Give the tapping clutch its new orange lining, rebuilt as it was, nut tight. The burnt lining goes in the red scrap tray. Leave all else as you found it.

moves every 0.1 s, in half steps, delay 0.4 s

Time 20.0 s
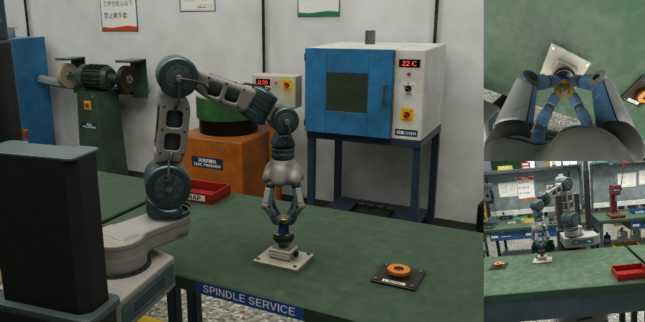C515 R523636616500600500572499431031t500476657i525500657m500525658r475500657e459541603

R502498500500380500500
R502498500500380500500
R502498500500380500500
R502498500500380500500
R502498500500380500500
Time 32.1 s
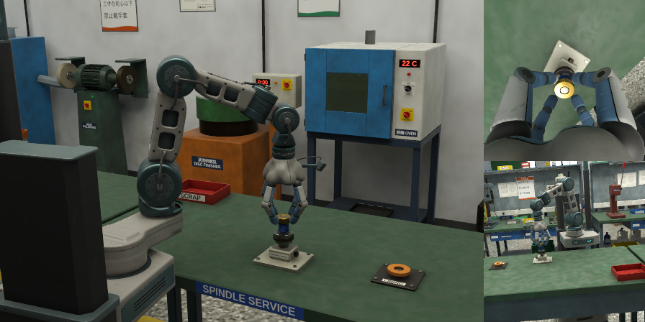C515 R523636616499600500427499431047t500467657i532500657m500533657r467500657e458542607

hold
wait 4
R500500500500498500500t500511500i489500500m500489500r511500500
R500500500500494500500
R500500500500490500500t500511500i489500500m500489500r511500500
R500500500500482500500t500500499i497500498m500496498r503500498
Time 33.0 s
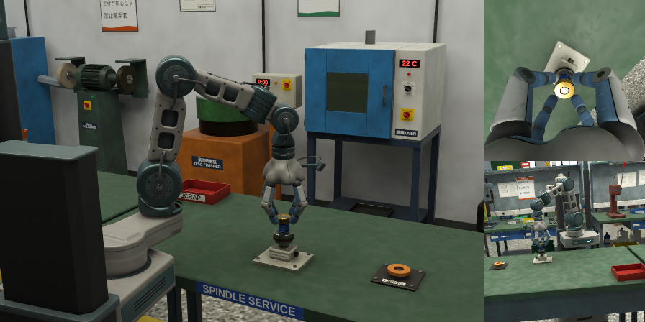C515 R523636616500600500427500432047t500467657i532500657m500533657r467500657e457542607

R500502500500444502500t500505496i489500494m500488493r511500494
R500502500500404502500t500511493i481500489m500480488r518500489
R500500500500384500500r519500490
R500498500500380498500m500481491r518500491
R500498500500378500500
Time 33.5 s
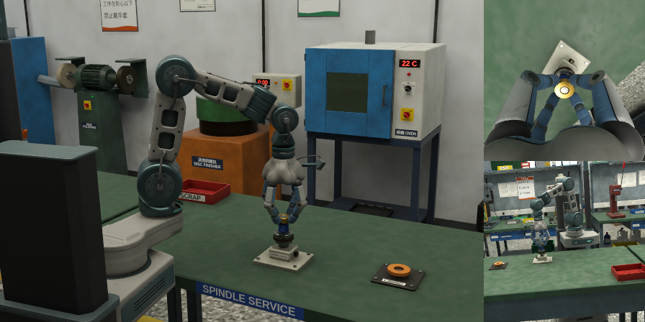C515 R523636616500600500436500423034t500474658i526500658m500527658r473500658e457541607

R500498500500378502500
R500498500502380502500
R500498500502380500500
R500498500500380500500
R500498500500380500500
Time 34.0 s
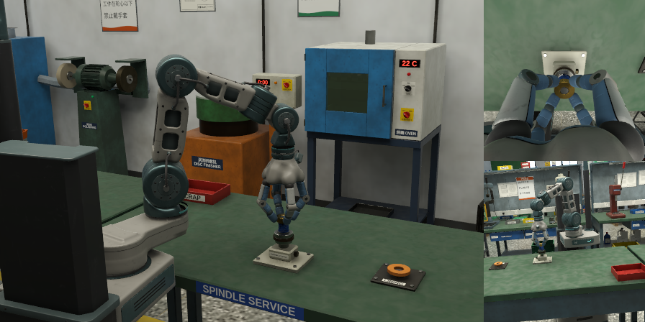C515 R523636616500600499536499407032t500475656i525500657m500526657r475500656e458541605

R502498500500378500500
R502498500500378500500
R502498500500380500500e510500472
R500498500500380500500
R500498500500380500500
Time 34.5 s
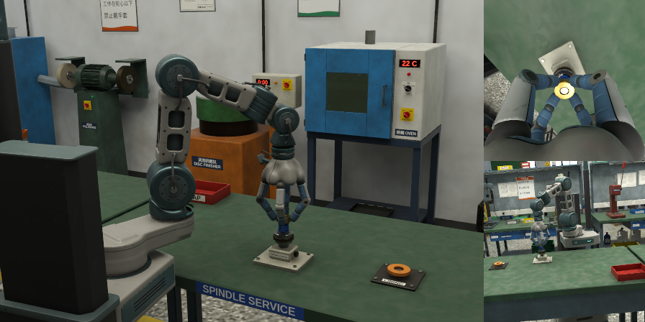C515 R523636616500600500600500490032t500475656i525500657m500525657r475500656e459541601

R500498500500380500500
R502498500500380500500
R502498500500380500500
R500498500500380500500
R500498500500378500500
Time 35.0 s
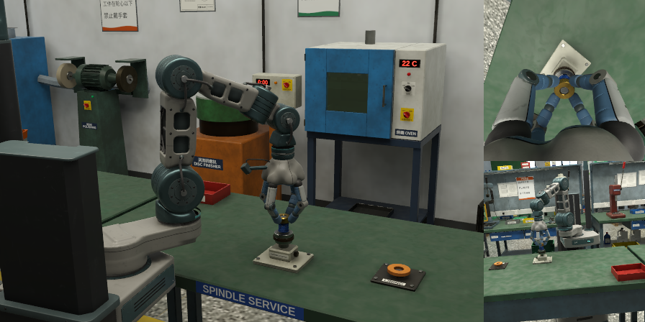C515 R523636616500600500554500584032t500475656i525500656m500525657r475500656e461540594

R500498500500378500500
R500498500500380500500
R500498500500380500500
R500498500500388500500
R500498500500428500500
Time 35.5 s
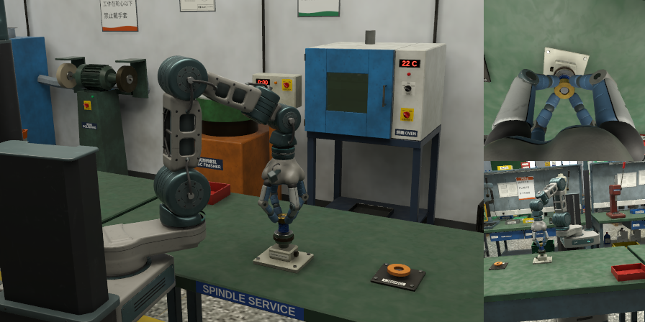C515 R523636616500600500448500586032t500475656i525500656m500525657r475500656e463540588

hold
R500498500500496500500
hold
Rt500507497i486500494m500486494r513500494
R500498500500504500500t500502499i495500498m500495498r505500498
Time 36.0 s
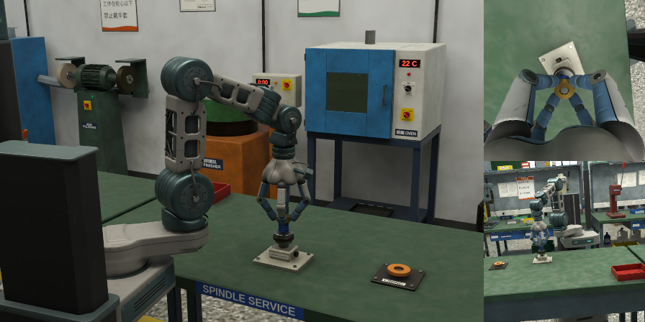C515 R523636616500600500401500516032t500475656i525500656m500525657r475500656e466540584

R500498500500506500500t500499500i501500500m500501500r499500500
R500498500500510500500t500497500i503500500m500503500r497500500
R500498500500518500500t500496500i504500500m500503500r496500500
R500500500500556500500
R500500500500596500500t500499500
R498500500500616500500t500499500i502500500m500502500r499500500
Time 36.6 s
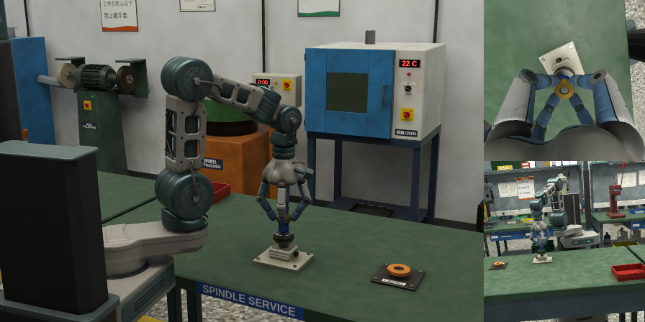C515 R523636616499600500402500518034t500474656i526500657m500527657r473500657e466540584

R498500500500620500500t500498500i502500500m500503500r498500500
R500500500500620500500t500498501r498500501
R500500500498620500500t500498501i502500500
R500500500498620500500
R500500502500620500500r499500500
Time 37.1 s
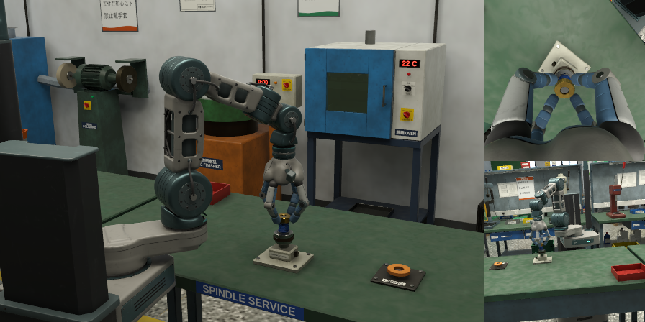C515 R523635616500600500430499571041t500470656i530500657m500530657r470500657e464540586

R500500500500620500500
R500500500500620500500
R500498500500620500500
R500498500500620500500
R500500500500620500500
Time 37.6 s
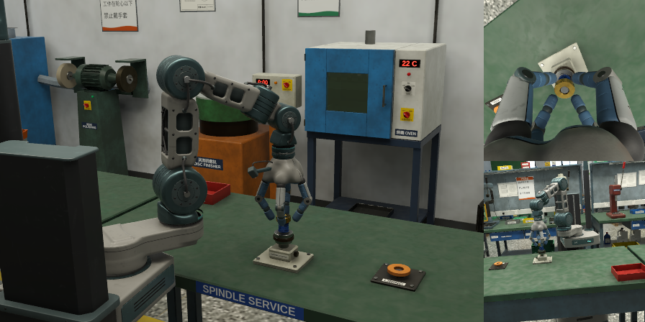C515 R523635616500600500532500595046t500467657i533500657m500532657r467500657e462540593

R500500500500620500500
R500500500500620500500
R500500500500620500500
R500500500500620500500
R500500500500620500500
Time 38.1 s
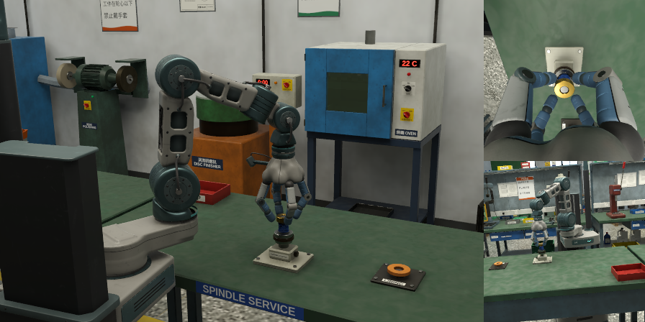C515 R523635616500600500599500514046t500467657i533500657m500532657r467500657e459540598

R500498500500622500500
R500498500500622500500
R500500500498620500500
R500500500498620500500
R500500500500620500500
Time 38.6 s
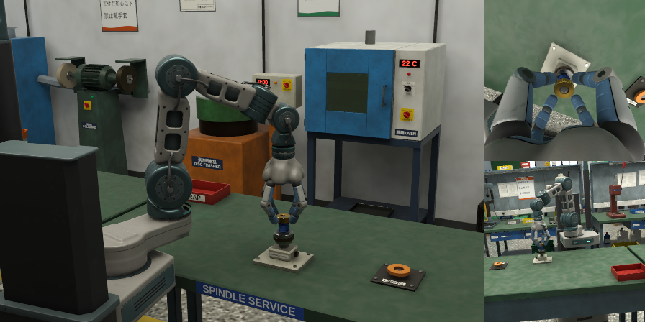C515 R523635616500600500557500418046t500467657i533500657m500532657r467500657e458541603

R500500500500612500500
R500500500500570500500
R500500500500526498500
hold
R500498500500500500500
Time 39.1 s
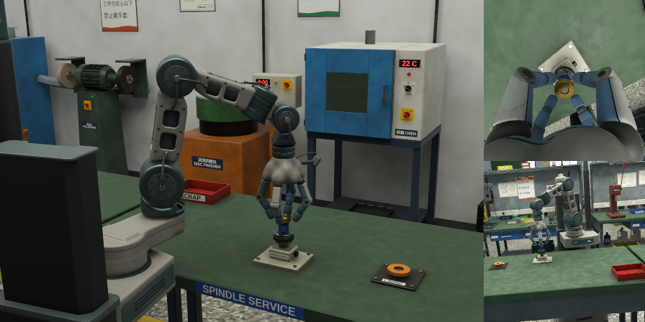C515 R523635616500600500452500412046t500467657i533500657m500532657r467500657e458541607

hold
R500500500
Rt500505500i495500500m500495500r506500500
R500500500500496500500t500511500i489500500m500489500r512500500
R500500500500494500500t500511500m500489500r512500500
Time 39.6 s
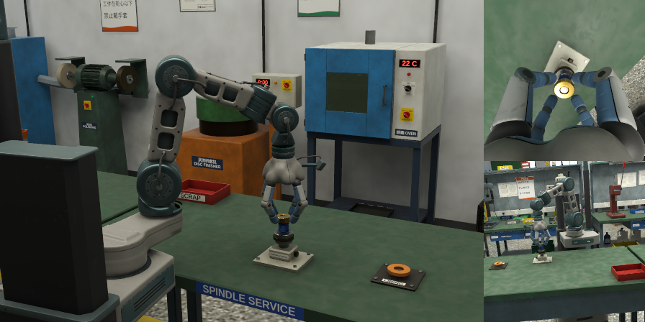C515 R523635616500600500427500432046t500467657i533500657m500532657r467500657e457542607

R500500500500492500500t500500499i498500500m500499500r501500500
R500500500500482500500t500510494i484500492m500483491r517500491
R500502500500444500500t500522487i468500480m500466479r534500478
R500500500500404500500t500525486i463500476m500462475r538500475
R500498500500384500500t500521489i469500481m500467480r533500480
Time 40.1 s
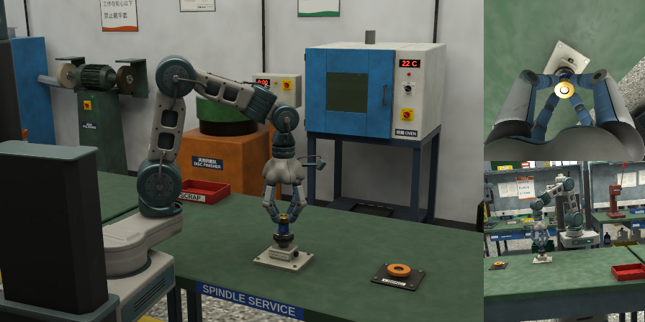C515 R523635616500600500429500430034t500474658i527500658m500527658r473500658e457542607

R500498500500380500500t500523487i465500477m500464476r536500476
R500498500500378500500t500526485i461500473m500460472r540500472
R500498500502378500500t500527484i460500471m500459470r541500470
R502498500502380500500
R502498500500380500500
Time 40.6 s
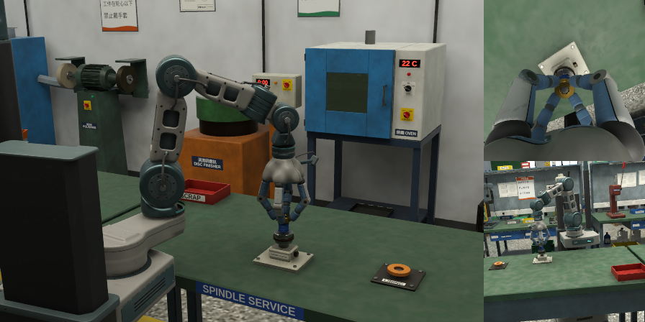C515 R523635616500600500481500402031t500475656i525500656m500525657r475500657e458541606

R502498500500378500500r541500470
R502498500500378500500
R502498500500380500500
R500498500500380500500e510498474
R500498500500380502500
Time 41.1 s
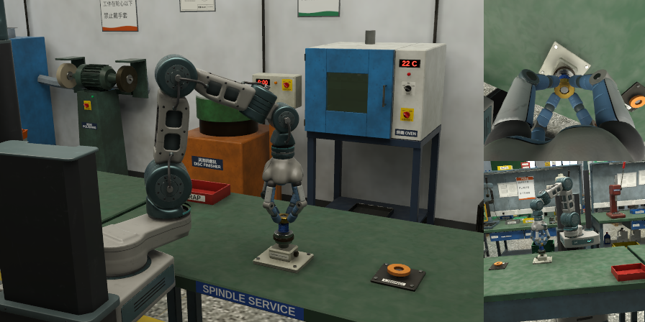C515 R523635616500600500579499439030t500476656i525500656m500525656r475500657e458541603

R502498500500380502500
R500498500500380500500
R500498500500380500500
R500498500500380500500
R500498500500380500500
